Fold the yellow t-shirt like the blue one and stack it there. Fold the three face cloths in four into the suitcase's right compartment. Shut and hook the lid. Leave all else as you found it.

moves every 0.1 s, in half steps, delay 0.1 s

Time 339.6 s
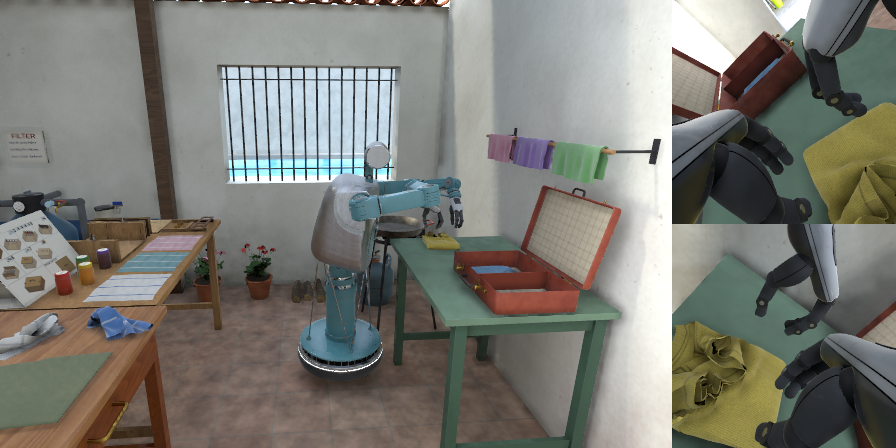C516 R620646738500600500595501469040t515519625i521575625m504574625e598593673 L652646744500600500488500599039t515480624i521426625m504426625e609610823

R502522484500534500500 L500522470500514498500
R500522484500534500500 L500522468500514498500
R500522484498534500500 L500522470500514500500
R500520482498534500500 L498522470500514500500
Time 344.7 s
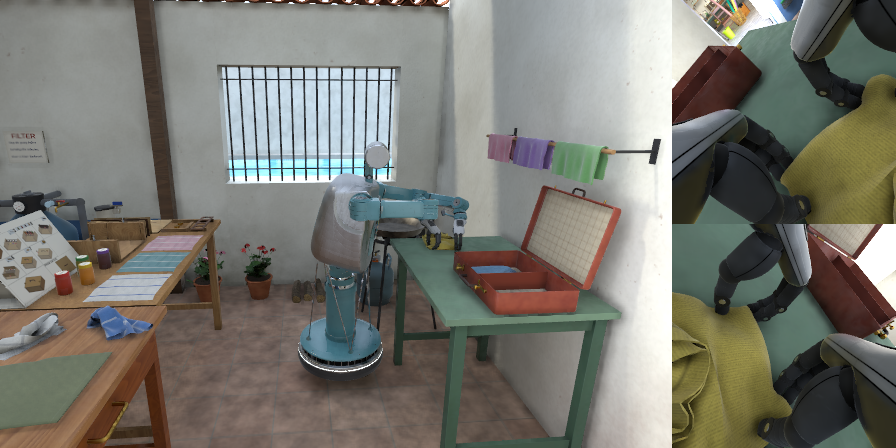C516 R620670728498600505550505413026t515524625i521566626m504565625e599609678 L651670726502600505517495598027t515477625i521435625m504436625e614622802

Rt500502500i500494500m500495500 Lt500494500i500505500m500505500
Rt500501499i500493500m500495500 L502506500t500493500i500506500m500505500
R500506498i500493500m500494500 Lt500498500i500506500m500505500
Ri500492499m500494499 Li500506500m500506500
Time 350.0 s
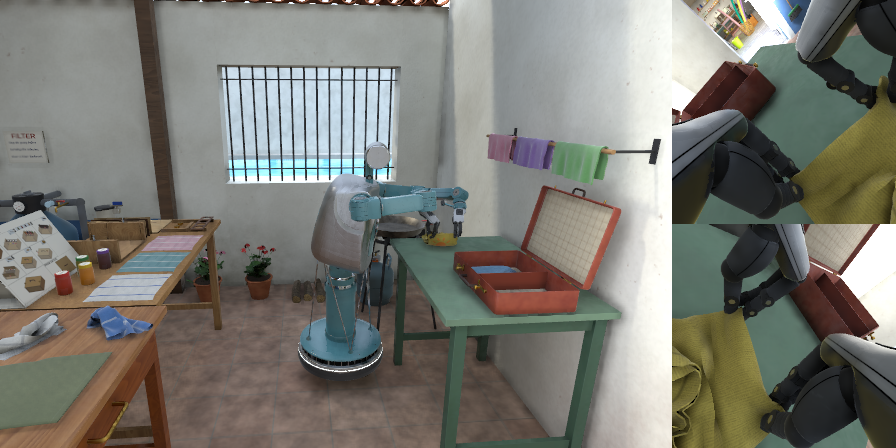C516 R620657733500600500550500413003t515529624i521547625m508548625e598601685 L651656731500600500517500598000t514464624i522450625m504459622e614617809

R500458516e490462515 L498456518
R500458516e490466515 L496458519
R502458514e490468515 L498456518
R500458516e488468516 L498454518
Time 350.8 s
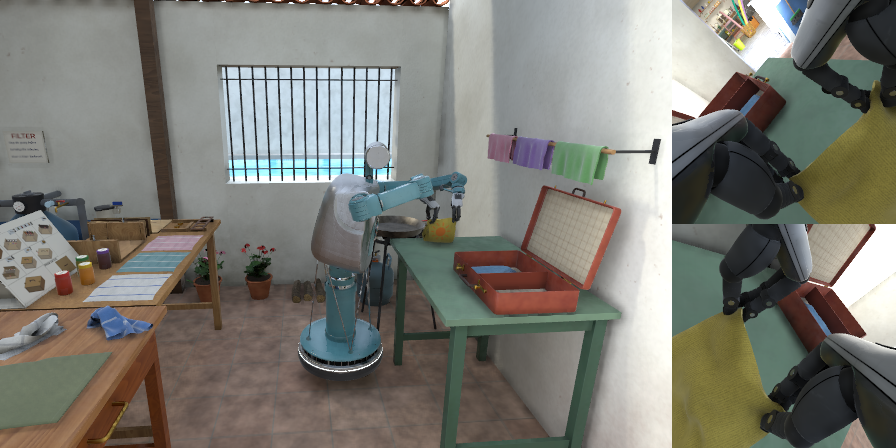C516 R620639740500600500550500413003t515529624i522547625m508548625e594586692 L650637739500600499517501598000t514464624i522450625m504459622e613609814

R500450504t503530489e482462504 L499448504502500500500
R500450500e484464500 L500448502
R500448498e482462502 L500446502
R500448500e480462500 L500448502
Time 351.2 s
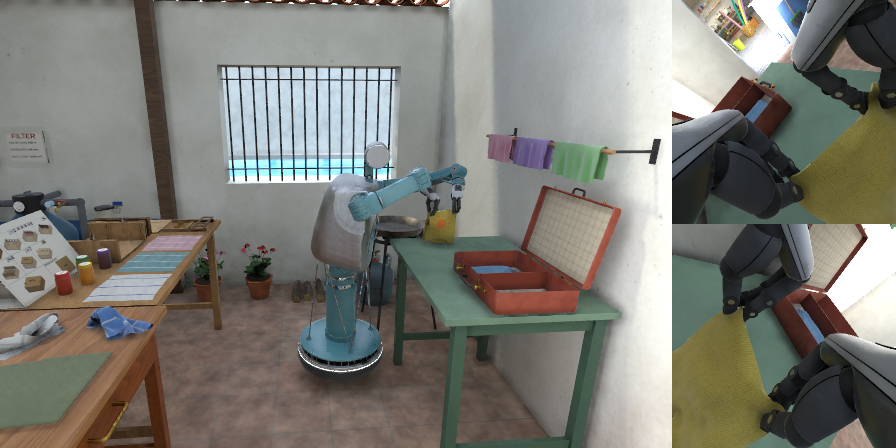C516 R620629741500600500550500413003t515529624i522547625m508548626e590578694 L649626741500600500517500598000t514464624i522450625m504459622e613603813

R500446500e478462505 L500448500
R498448500e478466505 L498446500
R500450500e476466505 L500448502
R502448500e475466507 L500448502
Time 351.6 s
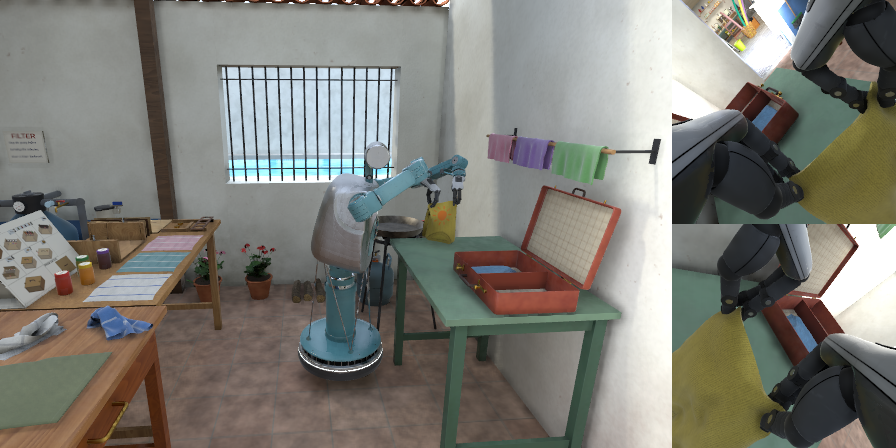C516 R620618741500600500550500413003t515529624i522547625m508548626e586570694 L649615741500600500517500598000t514464624i522450625m504459622e613597811

R500448500e473468509 L498448502
R500450500e473470509 L500448502
R500452500e473472509 L502450502
R500468500e481482506 L500468500
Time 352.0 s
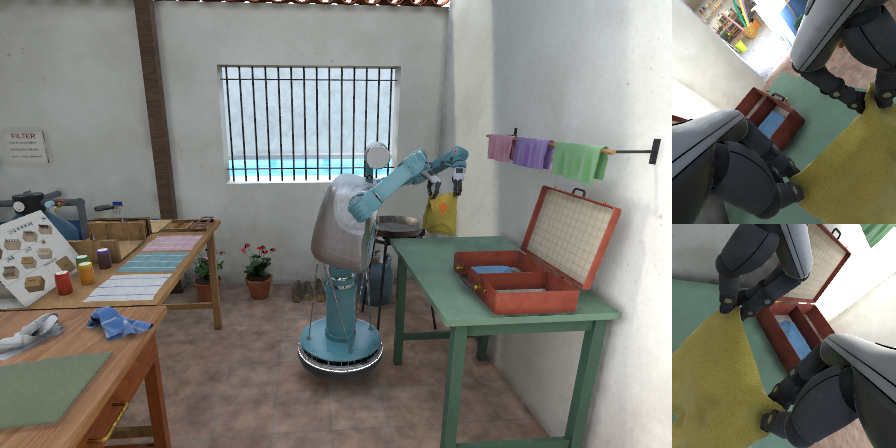C516 R620607741500600500550500414003t515529624i522547625m508548626e580564696 L649604742500600500517500598000t514464624i522450625m504459622e613590807

L500490500
hold
hold
hold
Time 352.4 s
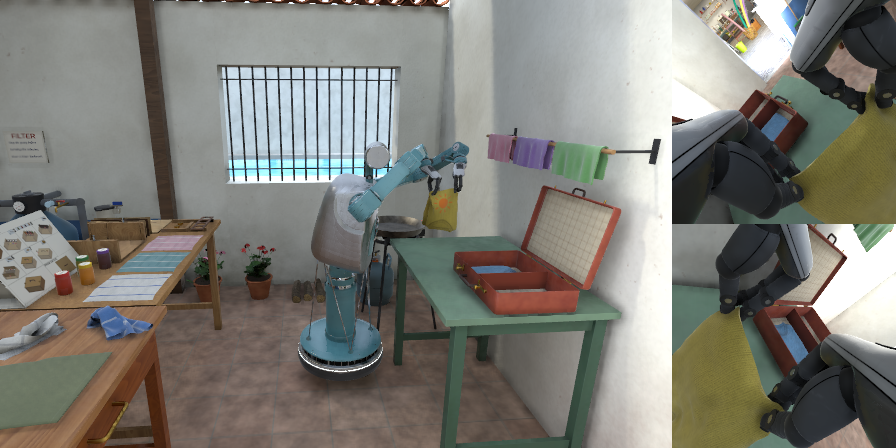C516 R620603741500600500550500413003t515529624i522547625m508548626e578561698 L650600742500600500517500598000t514464624i522450625m504459622e612588806

hold
L500500500
hold
hold
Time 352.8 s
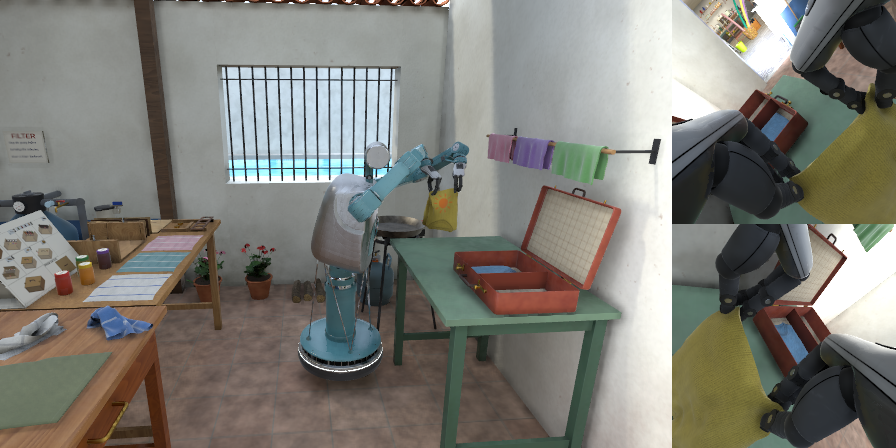C516 R620603741500600500550500413003t515529624i522547625m508548626e578561698 L649600742500600500517500598000t514464624i522450625m504459622e612588806

hold
hold
hold
hold
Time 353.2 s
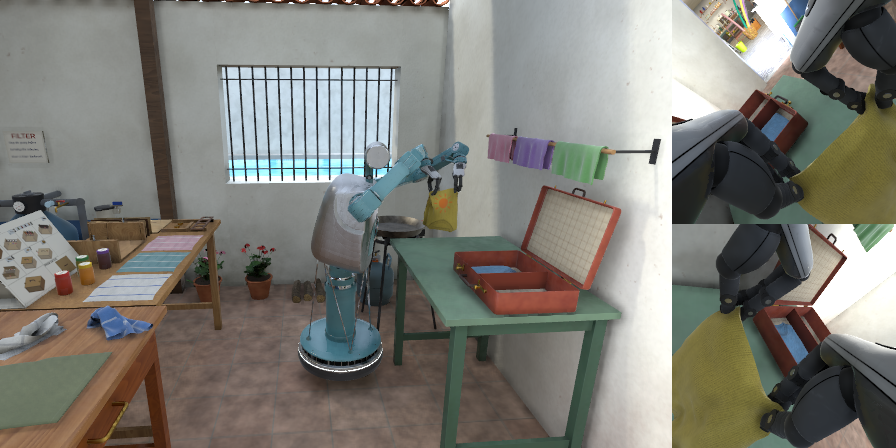C516 R620603741500600500550500414003t515529624i522547625m508548626e578561698 L649600742500600500517500598000t514464624i522450625m504459622e612588806

hold
hold
hold
hold
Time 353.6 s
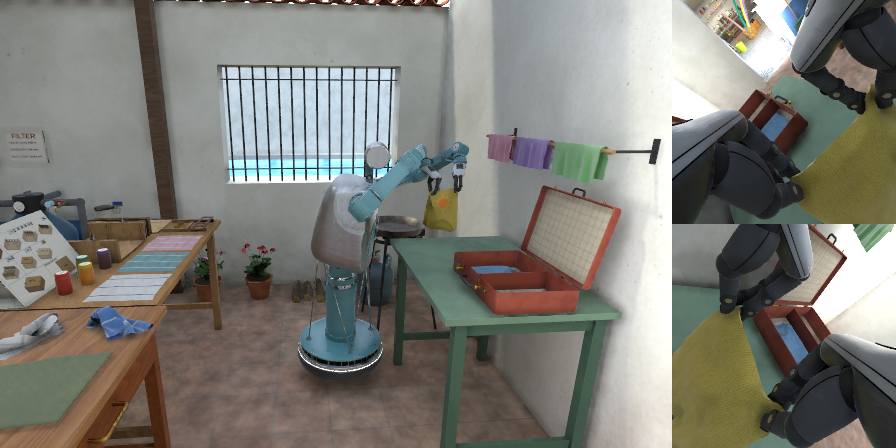C516 R620603741500600500550500413003t515529624i522547625m508548626e578561698 L649600742500600500517500598000t514464624i522450625m504459622e612588806

hold
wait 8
R501498494500496500500 L502498500498496500500
R503496490500492498500 L504498500498492500500
R504496485500488498500 L504496500498488500500
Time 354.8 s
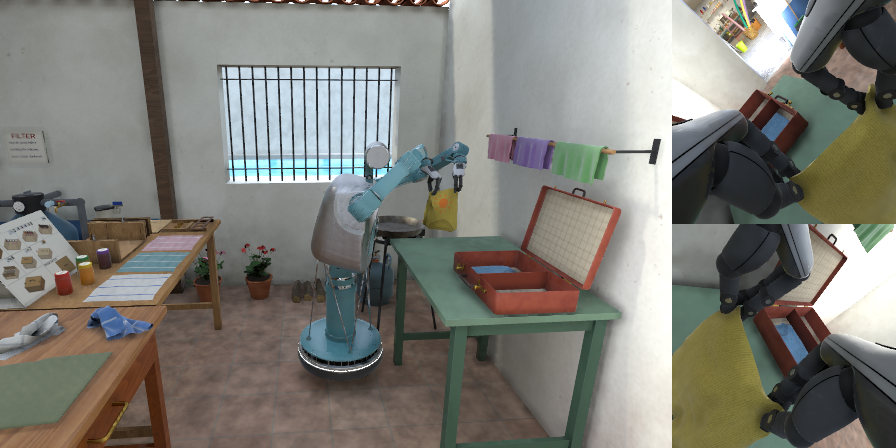C516 R620603741500600499551500414003t515529624i522547625m508548626e578561697 L650600742500600500516500599000t514464624i522450625m504459622e612588806

R504496483498486500500 L504496498496486500500
R506494481496484500500 L504494498496484500500
R508494481496484499500 L504496498496484500500
R509494479498482498500 L504494498498482498500
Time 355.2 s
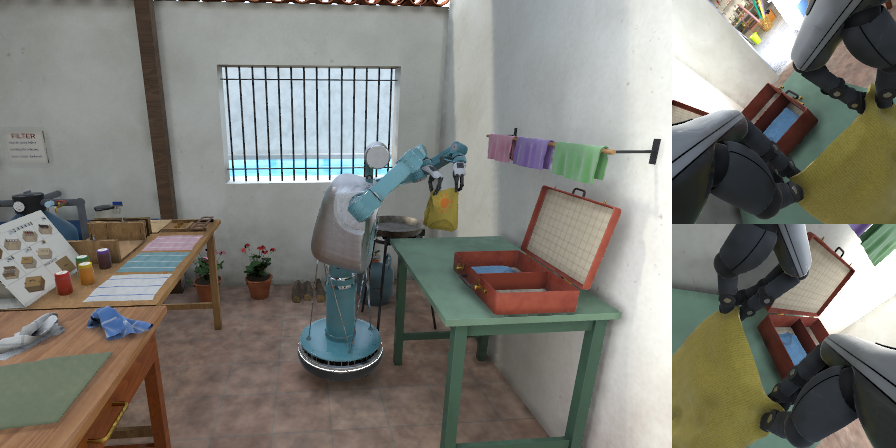C516 R621602737500600498559498420003t516529624i522547625m508548626e579559692 L650599741500600498506502600000t514464624i522450625m504459622e612588808

R509494477498480500500 L506494497496480499500
R509494475496478500500 L506492497496478499500e492496519
R511494474496478499500 L504494498496478499500e492492519
R511492474496478499500 L503492496496478499500
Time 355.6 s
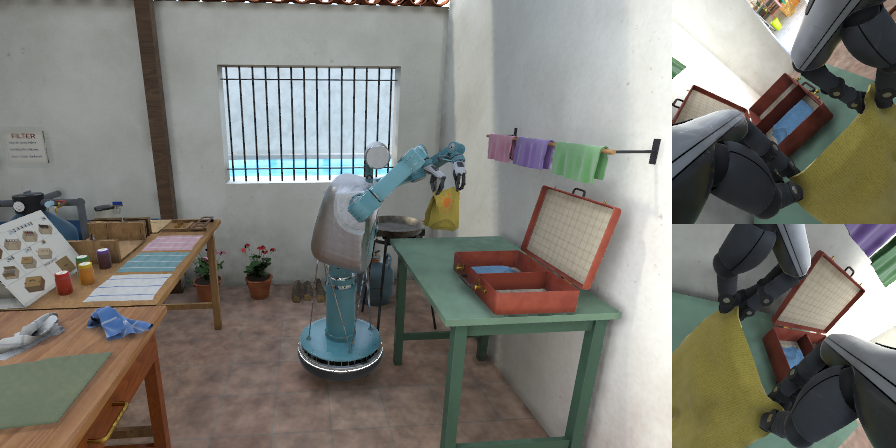C516 R623601732501600496570496429003t516529624i522547625m508547626e579557684 L651598741501600495492505600000t514464624i522450625m504459622e611588811

R513490472496476497500 L503492496496476499500
R515492472496474497500 L503494494496476499500
R515492472496474499500 L503492494496474499500
R515492472496474499500 L501492494496474497500
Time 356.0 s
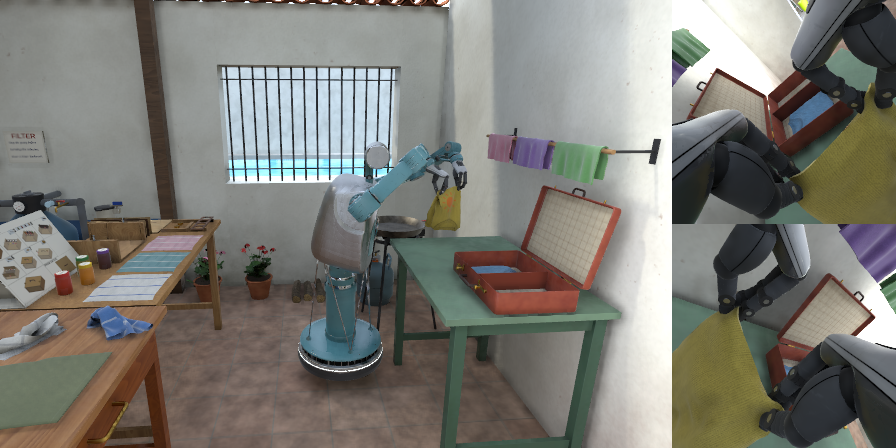C516 R626599726504600493582493443003t517529624i522547625m508547626e579556675 L652596740503600493475508597000t514464624i522450625m504459622e609587815

R516492470496474497500 L499490494496474497500
R516492470496474497500e496496452 L501492494496474497500
R518492470496474497500e494498452 L501492494496472497500
R519492472498472496500e496502450 L499492492496472497500
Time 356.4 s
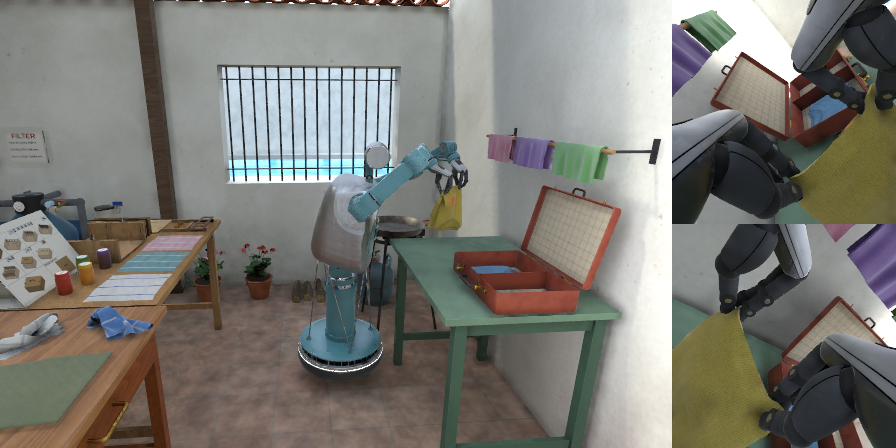C516 R629597720507599491591489460003t517529624i522548625m508547625e579556665 L653595738507599491457512590000t514464623i522450625m504459622e608585817

R519492472498472496500 L499492492496474497500
R519492472498474496500 L499492490498474496500
R519492473496474497500 L499490490498474496500
R519492475498474496500 L497490490498474496500
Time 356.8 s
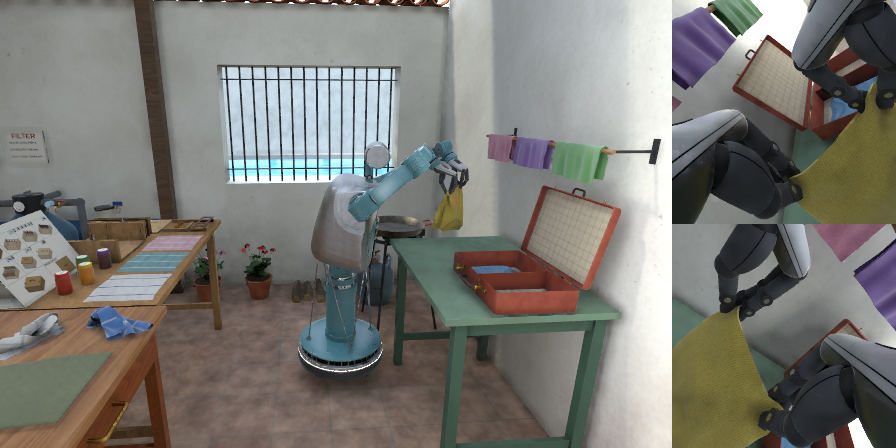C516 R633596714512599490597486479003t518530624i522548625m508547625e578557655 L653593736512599490440515579000t514464623i522450625m504459622e606583819

R519492475498474496500 L497492490498474496500
R519492475498474496500 L497492488497474494500
R519492475497474494500 L497492488498476496500e495476489
R517494478500476496500 L497494488498476496500
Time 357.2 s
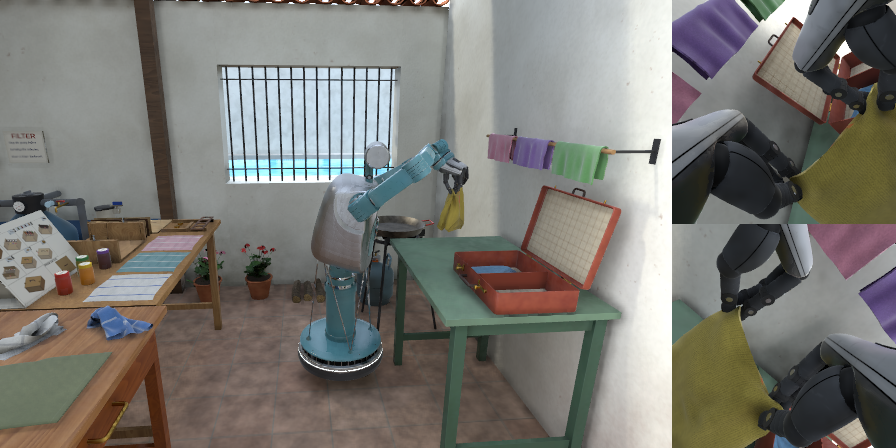C516 R638594709516598491599483498002t518530624i522548625m508547625e578560646 L652591734517598490427519565000t513464623i522451625m504458622e606579817

R518494480500478496500 L497494488500478496500
R518492482500478496500 L497492488500478496500
R516494482498480496500 L497492488500480496500
R516494482500482496500 L497494490500482496500
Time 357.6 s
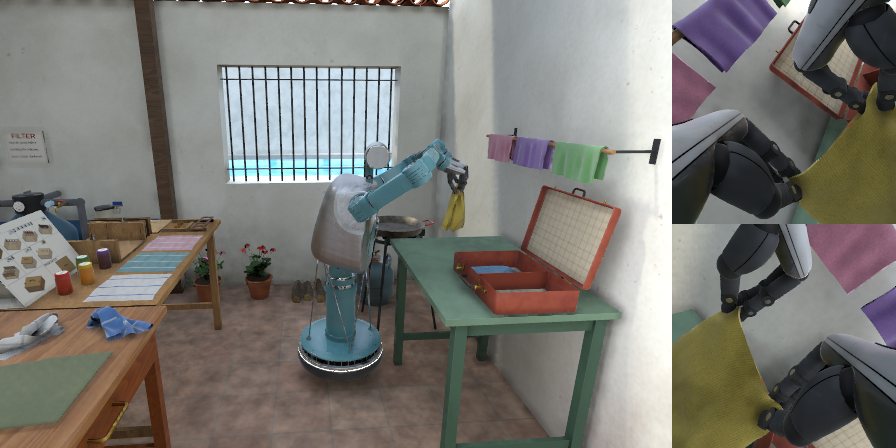C516 R642593704521598493597480515002t519530624i522548625m508547625e577564638 L652590732521598492417521552000t513464623i522451625m504458622e605575814

R514494484500482496500e493510477 L497494490500482496500
R512496486500484496500 L497494490500484496500
R513496488500486496500 L497496490500486498500
R511496491500486498500 L497498492500488498500
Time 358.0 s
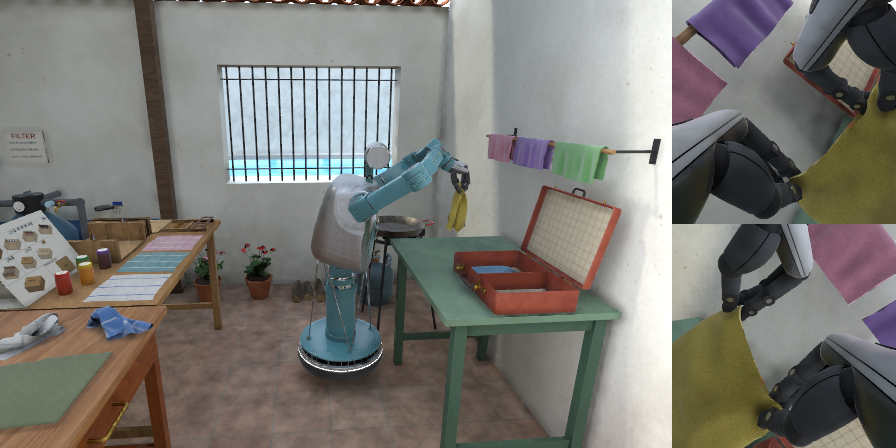C516 R645591701524597495594478527002t519530624i522548625m508546625e576566634 L651588730524597495412524541000t513463623i522451625m504458622e605572810

R509496491500488498500 L499498494500490498500
L498498496500494498500
R502500498
hold
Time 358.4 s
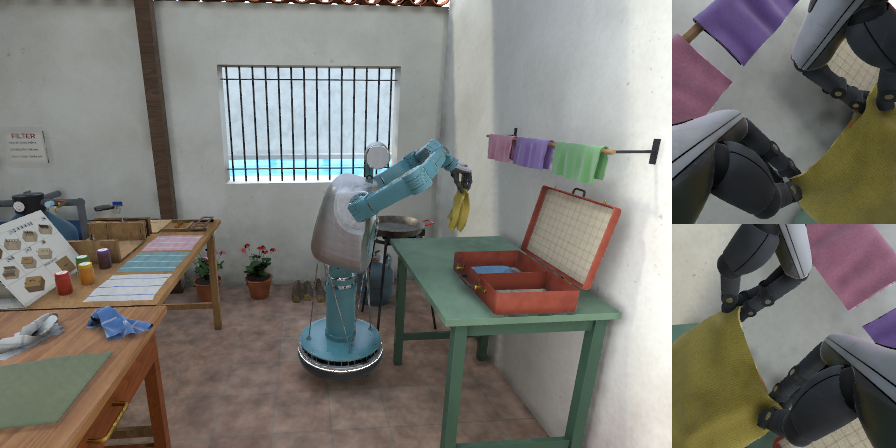C516 R647591699526596497591477534002t519530624i522548625m508546625e576569631 L651588728526597496410525534000t513463623i522451625m504458622e604570808

hold
hold
hold
hold
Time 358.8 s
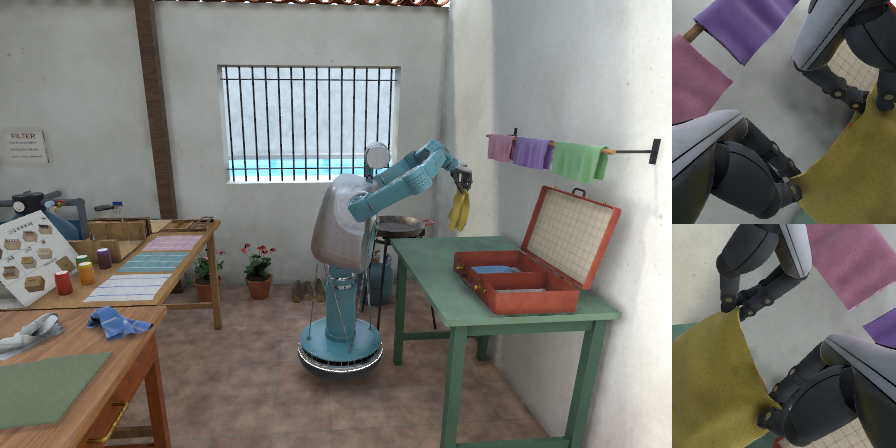C516 R647591699526596497591477534002t519530624i522548625m508546625e576569631 L651588728526597496409526534000t513463623i522451625m504458622e604570808

B500496501
B501489503
B502479505
B503469507
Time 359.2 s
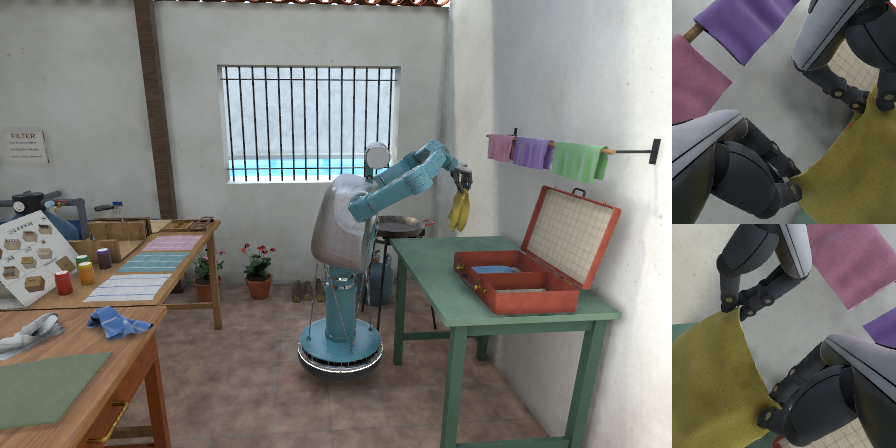C516 R647591698526596497591477535002t519530624i522548625m508546625e576569630 L650588727526597496409526534000t513463623i522451625m504458622e604570806

B503461509
B504453511
B505447513
B506442515
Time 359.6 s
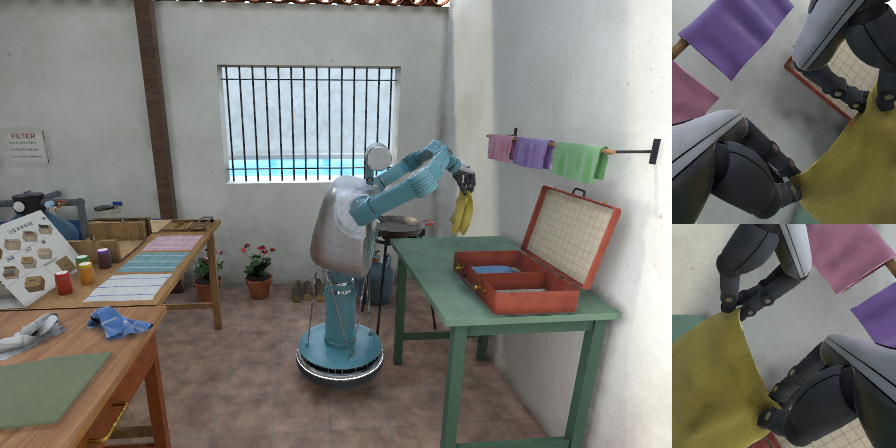C516 R647591685526596497590477537002t519530624i522548625m508546625e578569615 L650588715526597497409526531000t513463623i522451625m504458622e601570792

B506437515
B506434516
L500498498 B506433516
B506433516
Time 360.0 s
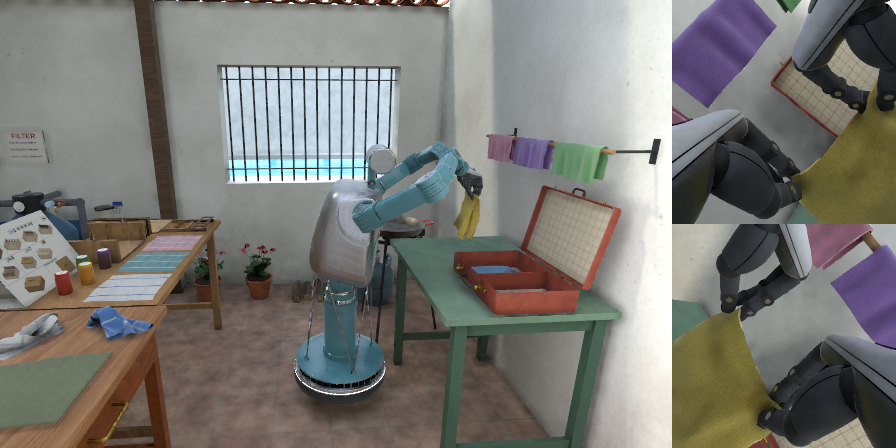C516 R648591665526596499588477541002t519530624i522548625m508546625e583569591 L649588694526597498407526527000t513463623i522451625m504458622e597570769

B506435516
B506437516
B506441514
B506446513
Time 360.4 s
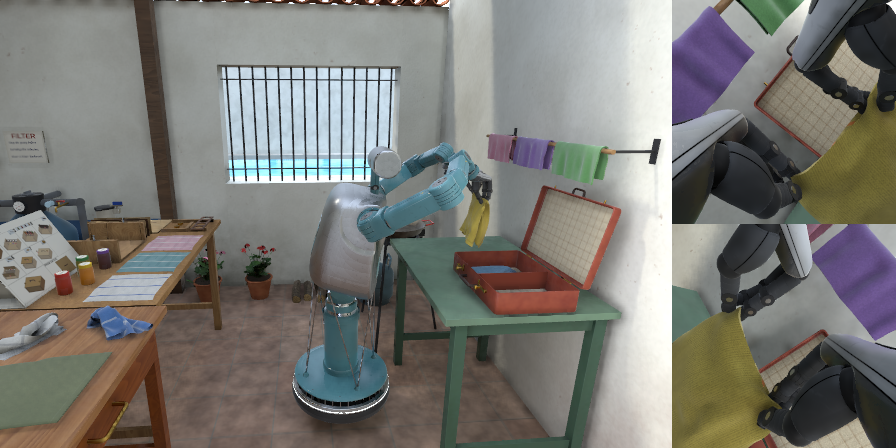C516 R650591642526596500586477546002t519530624i522548625m508546625e588569566 L650588672526597500406526522000t513463623i522451625m504458622e594570745

B505452512
B503459510
B502468508
B502477506
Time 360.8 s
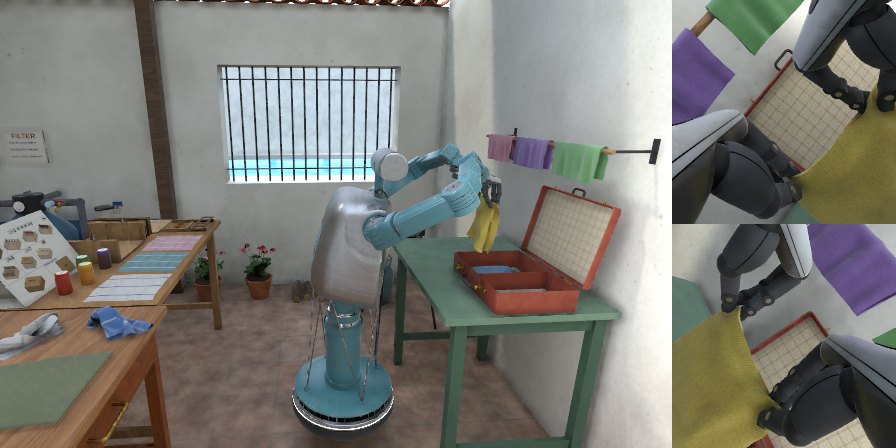C516 R653591626526597501584477549002t520530624i522548625m508546625e594569547 L652588655526597501405525519000t513463623i522451625m504458622e593570726

B502486503
hold
hold
hold
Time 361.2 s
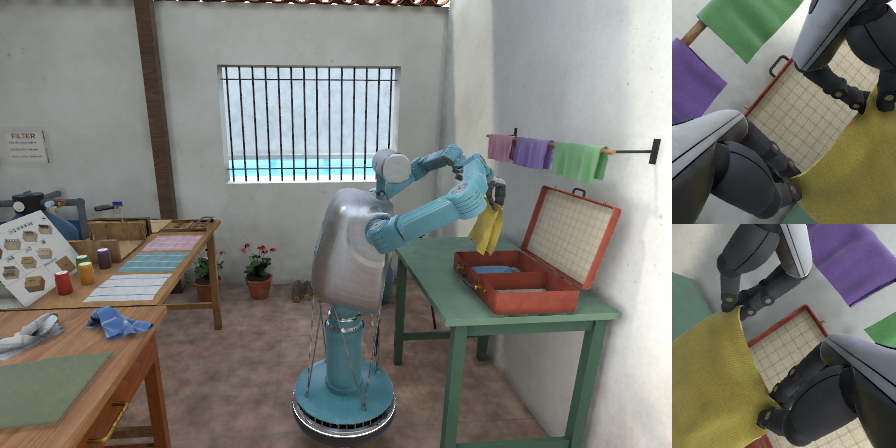C516 R654591621526597501584477550002t520530624i522548625m507546625e596569541 L652588650526597501405525518000t513463623i522451625m504458622e593570720

hold
hold
hold
hold
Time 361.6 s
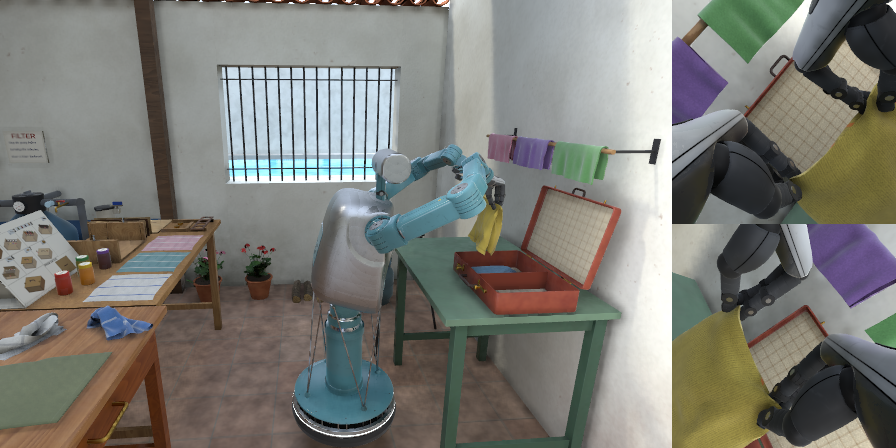C516 R653591621526596501584477550002t520530624i522548625m507546625e595569542 L652588650526597501405525518000t513463623i522451625m504458622e593570721

hold
hold
hold
hold
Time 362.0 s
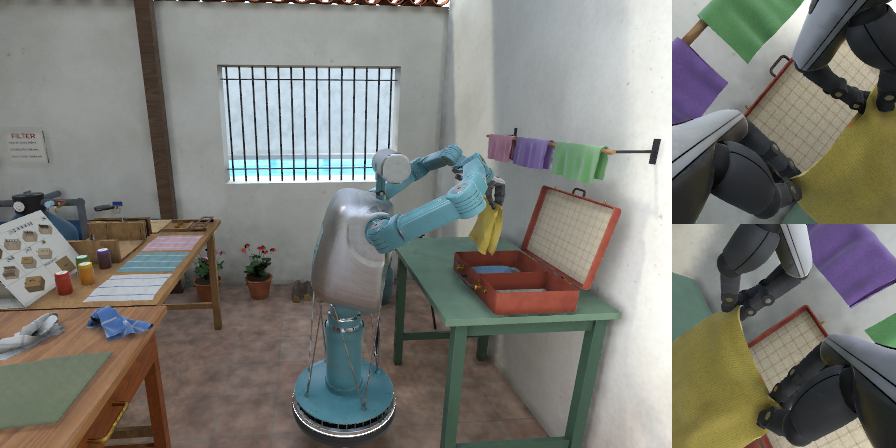C516 R653591621526596501584477550002t520530624i522548625m507546625e595569542 L652588650526597501405525518000t513463623i522451625m504458622e593570721

hold
hold
hold
hold
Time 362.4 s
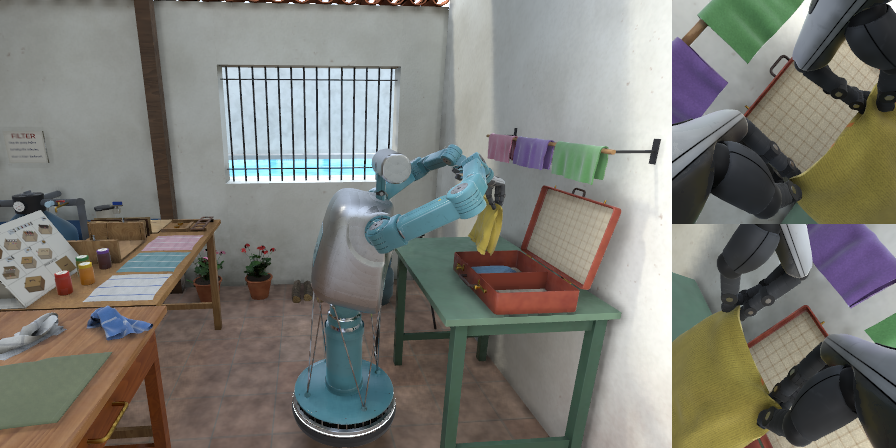C516 R653591621526596501584477550002t520530624i522548625m507546625e595569542 L652588650526597501405525518000t513463623i522451625m504458622e593570721

hold
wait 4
R520502498 L520504498
R540506495 L540508495
R550508494 L550510494
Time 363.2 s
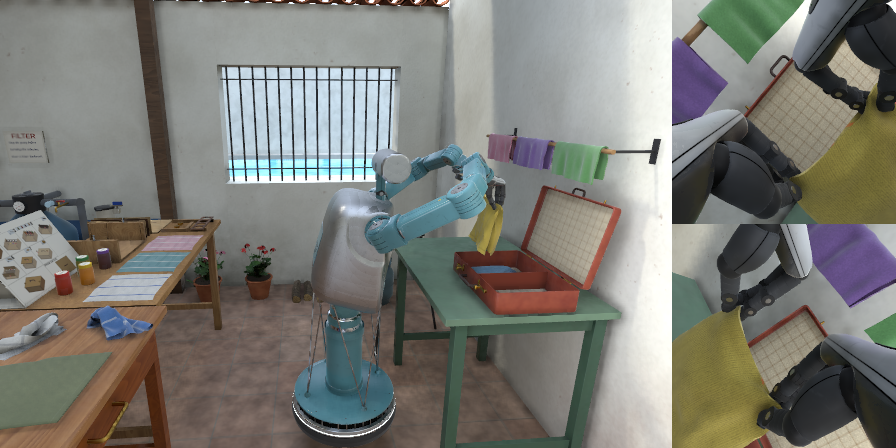C516 R655591621526596501584477550002t520530624i522548625m507546625e596569542 L654588650526597501405526518000t513463623i522451625m504458622e593570720

R550506494 L550508494
R548506494 L548508494
R548506494 L548510494
R548506494500498500500 L548510494500498500500
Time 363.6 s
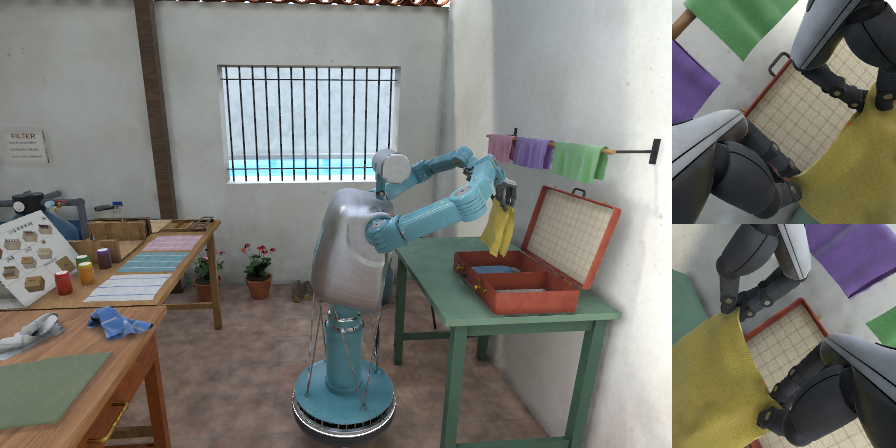C516 R665592619526597501584477550002t520530624i522548625m507546625e599572545 L664590649526597501405525518000t513463623i522451625m504458622e597573715

R548506496 L548510496
R544510497e513508521 L544510497
R542512499e510508519 L540514499
R540514499e511506521 L538516499
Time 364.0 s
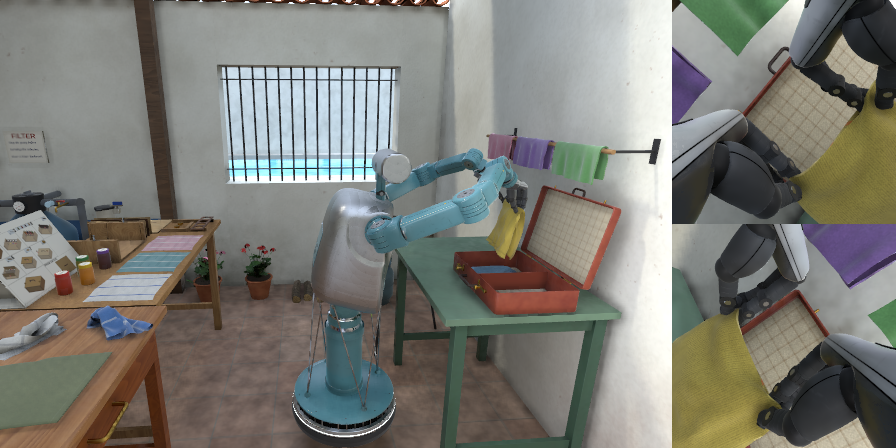C516 R675594618525597501583477550002t520530624i522548625m507546625e602575549 L674592647525597501405525517000t513463623i522451625m504458622e600575709

R540516499e511508521 L540516499
R540516499e513516521 L540516501
R540516499e515518524 L540516501
R540514501e511514527 L540516499
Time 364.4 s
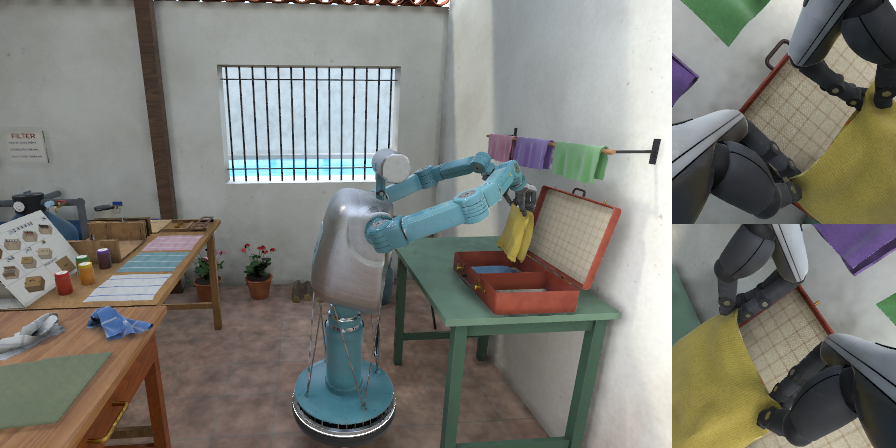C516 R684597618525597501583477550002t520530624i522548625m507546625e605577553 L682596647525597501405525517000t513463623i522451625m504458622e602578704

R540514499 L540518499
R540514499 L540514499
R536516500 L538516499
R530522500 L530522500
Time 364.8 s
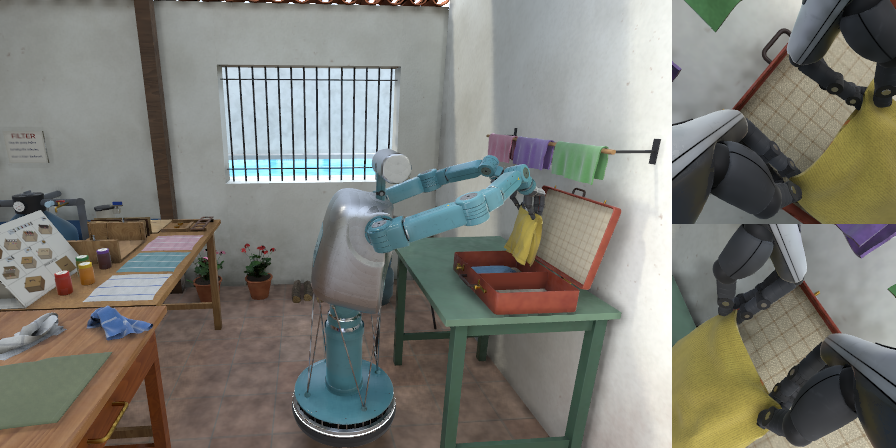C516 R692600618525597502583477550002t520530624i522548625m507546625e607580560 L691599647525597501405525517000t513463623i522451625m504458622e604581698

R524526501 L524526501
R520526502 L520528502
R520528502 L520528502
R520528502 L518528502
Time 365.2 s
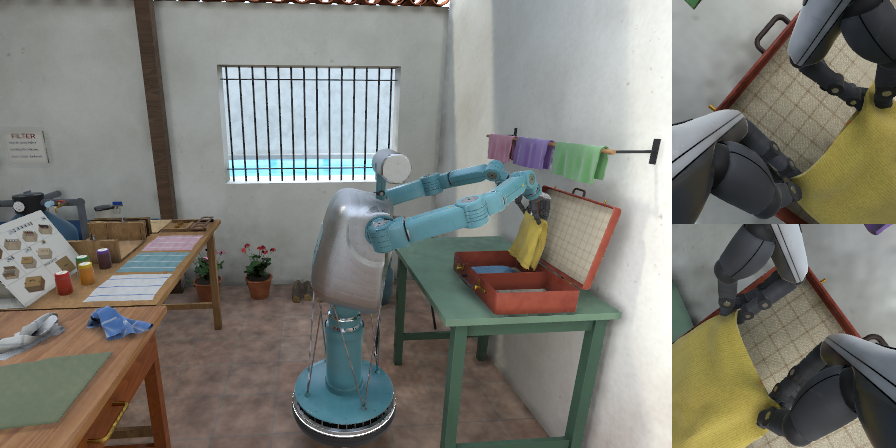C516 R698606618526597501583477550002t520530624i522548625m507546625e609584564 L697604647525597501405525517000t513463623i522451625m504458622e606584693

R518528502 L518528502
R510516501 L512518501
R504506500
hold
